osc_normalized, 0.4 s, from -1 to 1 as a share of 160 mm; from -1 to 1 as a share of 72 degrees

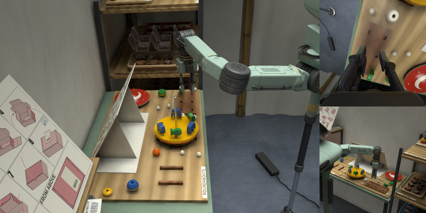R 681 -256 130, 0 0 -100, 99 16 0, 30. Base. Camera 935 1151 916, -7 -85 -53, -99 12 -6

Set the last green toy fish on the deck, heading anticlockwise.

[0.044, -0.532, -0.110, -0.001, -0.004, -0.194, 0.51, 0.000, 0.000, 0.000]
